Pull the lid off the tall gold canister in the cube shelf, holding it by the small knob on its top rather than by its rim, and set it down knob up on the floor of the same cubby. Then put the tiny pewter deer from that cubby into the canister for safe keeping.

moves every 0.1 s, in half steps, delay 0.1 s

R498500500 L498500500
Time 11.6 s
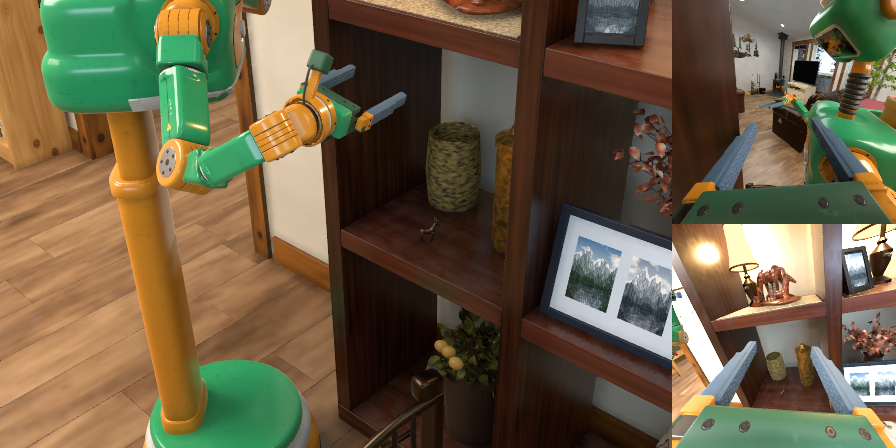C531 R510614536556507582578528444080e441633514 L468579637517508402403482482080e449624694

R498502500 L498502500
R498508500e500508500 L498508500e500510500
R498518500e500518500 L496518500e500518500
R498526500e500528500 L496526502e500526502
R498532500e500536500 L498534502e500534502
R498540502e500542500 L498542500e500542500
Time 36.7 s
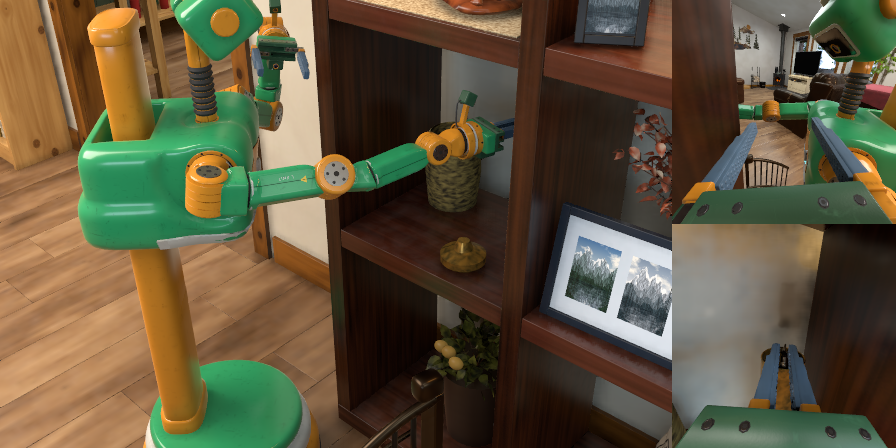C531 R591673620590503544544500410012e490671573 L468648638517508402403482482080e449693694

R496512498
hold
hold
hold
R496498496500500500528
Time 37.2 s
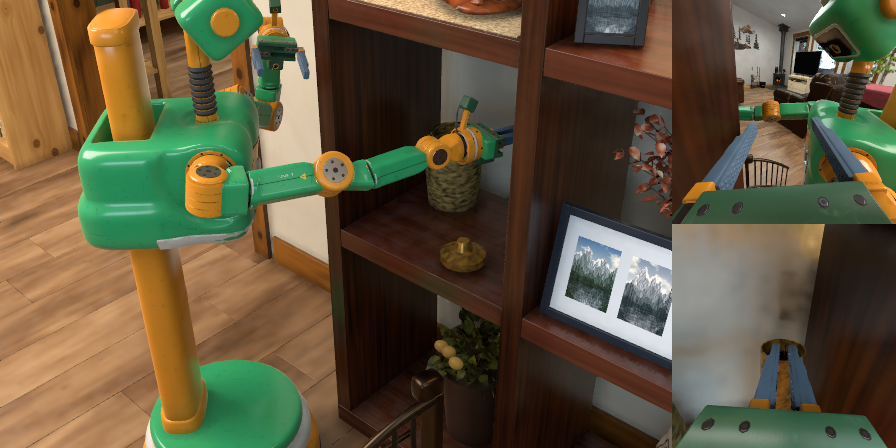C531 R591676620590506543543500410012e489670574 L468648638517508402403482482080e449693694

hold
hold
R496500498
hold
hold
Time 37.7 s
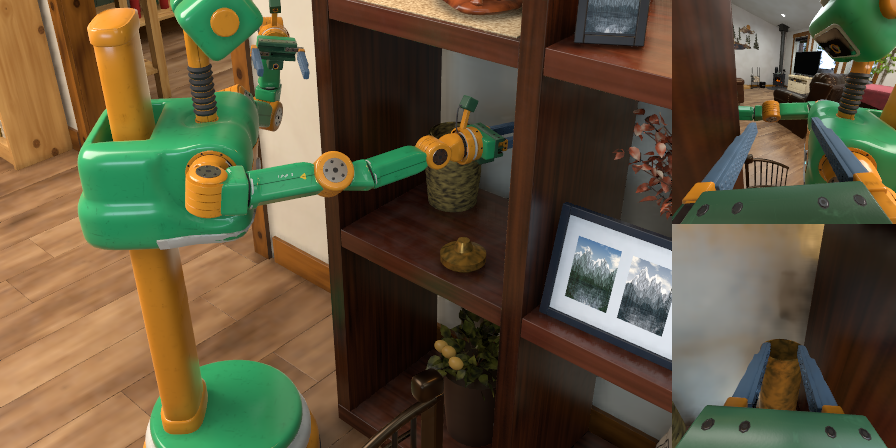C531 R591676620590506543543500410040e489670574 L468648638517508402403482482080e449693694

hold
hold
hold
hold
R490496496500494502503
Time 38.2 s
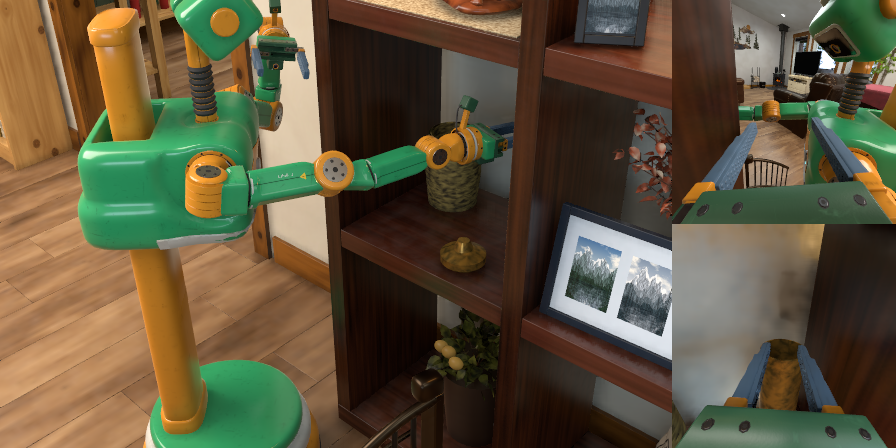C531 R591676620590506543543500410040e489670574 L468648638517508402403482482080e449693694

R482490493500490502508
R471484485500486502500
R461484484498482502509
R447486482494478506500
R435488479492478508510
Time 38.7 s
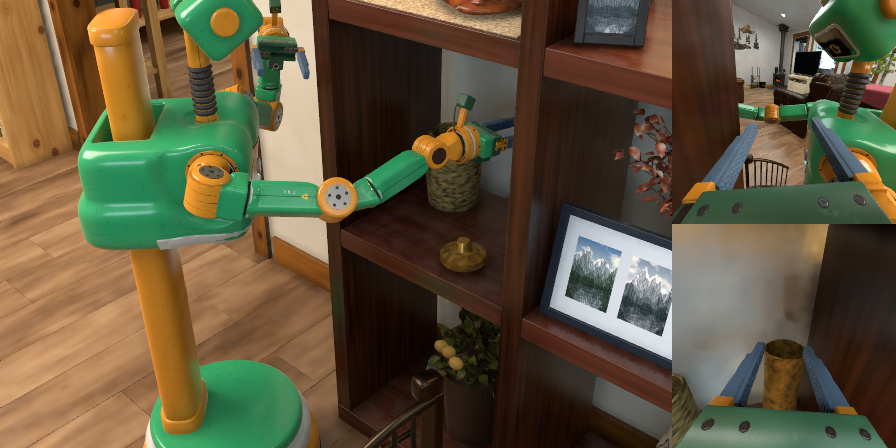C531 R586673617586508551551500414057e491679562 L468648638517508402403482482080e449693694

R425492476492480510500
R419496472493482512509
R421496472491484512500
R427496473491484512504
R441498479492486510500
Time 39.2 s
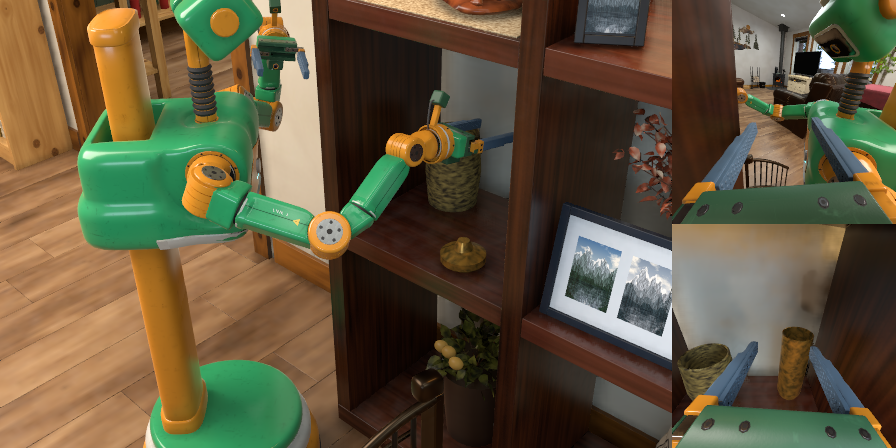C531 R567670610575519563564500424076e488684543 L468648638517508402403482482080e449693694

R457498484494490506500
R476498491
hold
hold
hold
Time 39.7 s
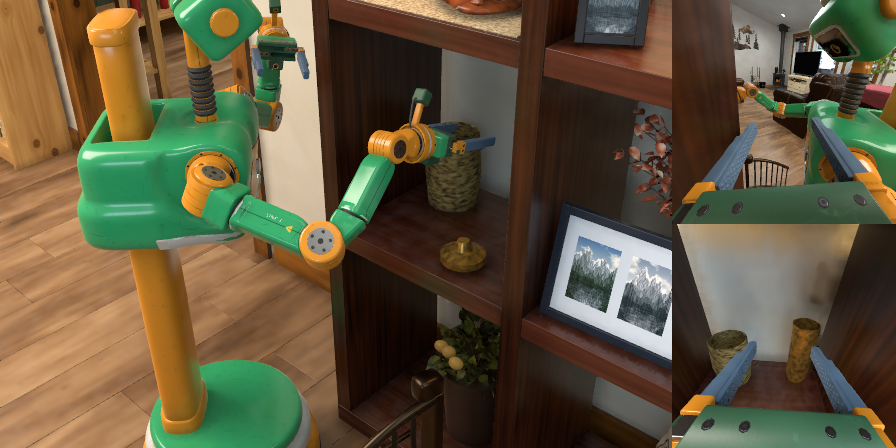C531 R557670606570526567570500428080e486683536 L468648638517508402403482482080e449693694

R498500498
hold
hold
hold
hold
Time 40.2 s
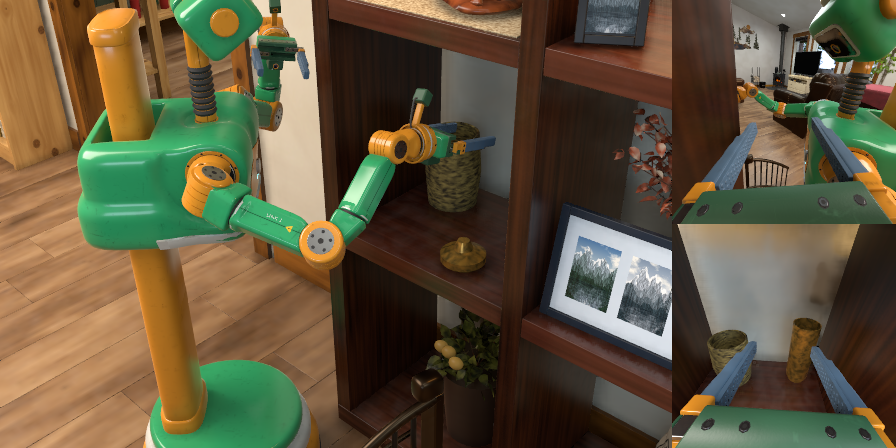C531 R557670606569526567570500428080e486683536 L468648638517508402403482482080e449693694

hold
hold
hold
hold
hold
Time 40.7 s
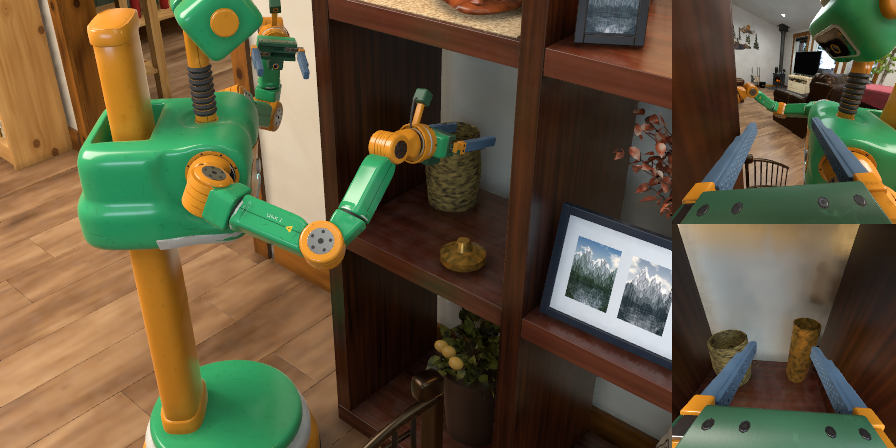C531 R557670606569526567570500428080e486683536 L468648638517508402403482482080e449693694

done
